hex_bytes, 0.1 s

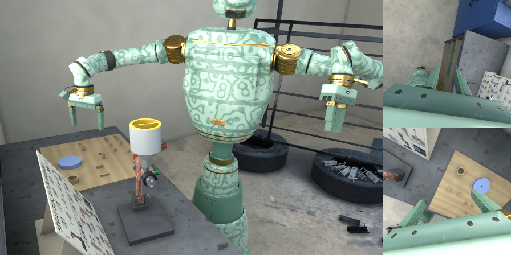R -379 435 1067, 0 100 -1, -95 0 32, 110. L 428 315 817, -11 94 -32, -84 -26 -48, 34. Base. Camera 708, 2 37 93, 100 -4 0

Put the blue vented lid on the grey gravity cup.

7898D38C18087FE766000800800800800800800B12800800800
